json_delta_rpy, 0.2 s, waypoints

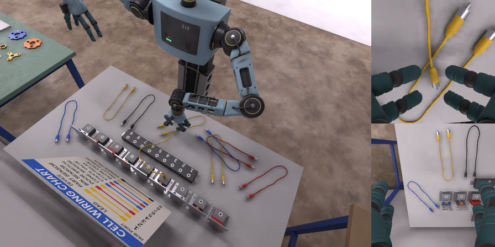R 353 -318 421, 0 0 -100, 0 100 0, 112, tips 19 -66 131, 19 66 131, -19 66 131, -19 -66 131. L 328 137 45, -1 0 -100, -14 -99 0, 25, tips 19 21 109, 19 -21 109, -19 -21 109, -19 21 109. Base. Camera 807 419 930, -49 -24 -84, -52 85 6

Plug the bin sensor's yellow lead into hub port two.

{"right": {"position": {"x": 0.3, "y": -0.1, "z": 0.0}, "rotation": {"roll": 0.0, "pitch": -0.1, "yaw": 0.0}}, "left": {"position": {"x": -1.8, "y": 0.3, "z": -1.3}, "rotation": {"roll": 0.0, "pitch": -0.1, "yaw": 0.1}, "thumb": {"thumb_x": 0.0, "thumb_y": 0.3, "thumb_z": -0.3}, "index": {"index_x": 0.0, "index_y": 0.8, "index_z": -0.4}, "middle": {"middle_x": 0.0, "middle_y": 0.2, "middle_z": -0.6}, "ring": {"ring_x": 0.0, "ring_y": -0.3, "ring_z": -0.2}}, "base": {"forward": 0.1, "left": 0.5, "turn_left": 0.0}}
